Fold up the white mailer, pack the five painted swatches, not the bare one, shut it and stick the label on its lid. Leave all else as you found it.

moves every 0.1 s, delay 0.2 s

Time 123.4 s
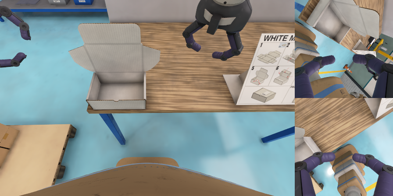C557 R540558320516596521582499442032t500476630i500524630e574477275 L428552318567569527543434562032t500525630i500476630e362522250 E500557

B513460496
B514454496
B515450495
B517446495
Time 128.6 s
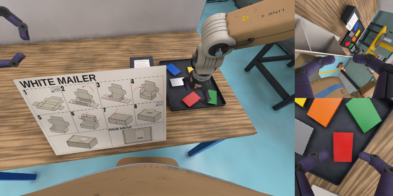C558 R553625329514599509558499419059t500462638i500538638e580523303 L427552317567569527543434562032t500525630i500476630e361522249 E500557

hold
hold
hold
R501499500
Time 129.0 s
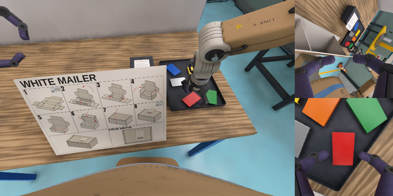C558 R553626329514598510558500419059t500462638i500538638e580523303 L427552317567569527543434562032t500525630i500476630e361522249 E500557

R501499501
R501499500
hold
hold
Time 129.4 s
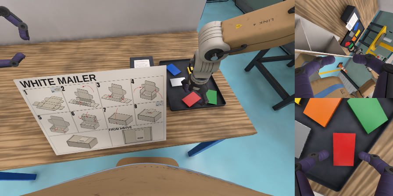C558 R553626330514598510558500419059t500462638i500538638e580523303 L427552317567569527543434562032t500525630i500476630e361522249 E500557

R502503499500499500500
R503508500500498500500
R502513500
R501515499
R501510499e501512502
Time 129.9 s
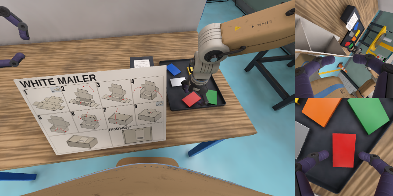C558 R553629330514598510560500420059t500462638i500538638e580526303 L427552317567569527543434562032t500525630i500476630e361522249 E500557

hold
hold
R501502498i500501500 L501499499
R501503498t500502498i500495493
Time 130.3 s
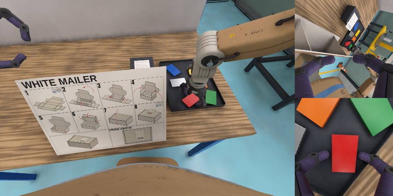C557 R553633331514598510560500420058t500463637i500537638e580529304 L427553318567569527543434562032t500525630i500476630e361523249 E500557

R501506498t500511493i500489493
R502508498t500511494i500489494e501512501
R503506498i500503501e501510501
Rt500497504i500500501
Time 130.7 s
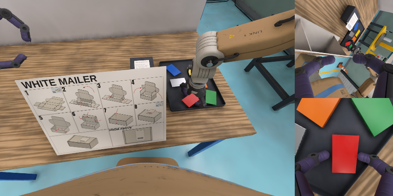C557 R553633331514598510560500420045t500469632i500530631e581530304 L427553318567569527543434562032t500525630i500476630e361523249 E500557

Rt500498504i500496499
R503504496t500499503i500493498
Rt500501502i500493496
Rt500505496i500492497
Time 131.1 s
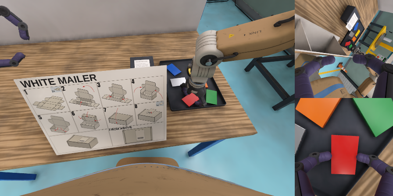C557 R554633331514598510560500420046t500468633i500530631e581530304 L428552317567569527543434562032t500525630i500476630e362522249 E500557

Ri500493498
hold
Rt500505498i500496500
hold
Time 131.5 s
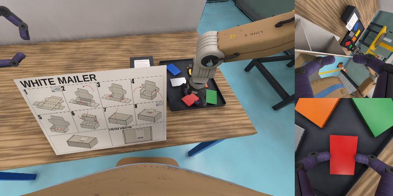C557 R554633331514598510560500420044t500467631i500528629e581530304 L427552318567569527543434562032t500525630i500476630e361522249 E500557

R502499497
R502496497
R501491498e506499500
R501485499e505494499
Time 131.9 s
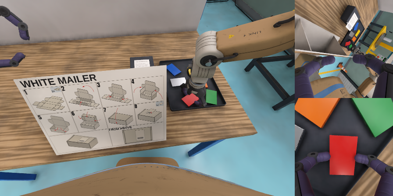C558 R554633330514598510560499420044t500467631i500528629e581530304 L427552317567569527543434562032t500525630i500476630e361522249 E500557

R501470499
R500454499t500504499i500493498
R497446496500497500500e502462492
R494447492500494500500e500461490
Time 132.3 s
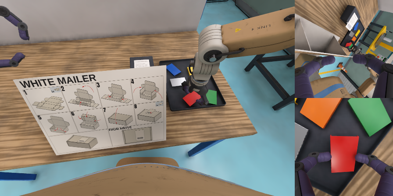C558 R554624330514598510560500420044t500469630i500529631e584523302 L427552317567569527543434562032t500525630i500476630e361523249 E500557

R492447490500492500500e499463488
R490449489499491500500e497464486
R489450488499491500500e494463484
R489449487499490500500e491460479
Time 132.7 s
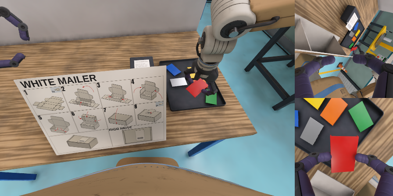C558 R550601327513598512567501426043t500469630i500529631e584506297 L427552317567569527543434562032t500525630i500476630e361523249 E500557

R489450487499490500500e492463478
R489449488499490500500e492467477
R489449488499490500500e490466473
R489449488500490500500e489469472
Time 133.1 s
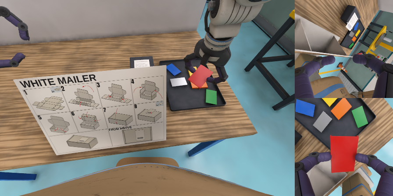C557 R545580323511598514577501436043t500469630i500529631e582490287 L427552317567569527543434562032t500525630i500476630e361523249 E500557

R490455489500489500500e491477477
R491462490499488500500e493483481
R495478493499486500500
R499491497500485500500
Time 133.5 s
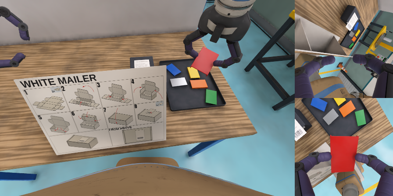C557 R540560319508598516586501450043t500469630i500529631e580479276 L427552318567569527543434562032t500525630i500476630e361523249 E500557

R501498498500490500500
R501499499500496500500
hold
hold
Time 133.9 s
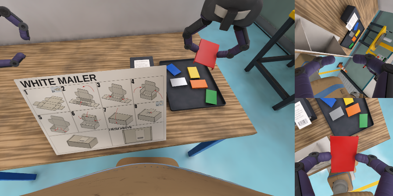C557 R539557317506598516594500465043t500469630i500529631e581478275 L427552318567569527543434562032t500525630i500476630e361522249 E500557

R501499498
hold
B500501501
B501506504
B502513509
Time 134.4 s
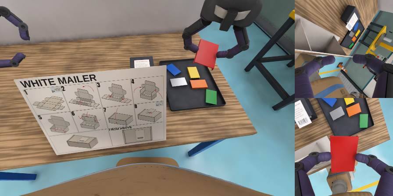C557 R539557317506598516594500465043t500469630i500529631e581478275 L427552318567569527543434562032t500525630i500476630e361522249 E500557

B503520513
B504526517
B505533522
B505540527
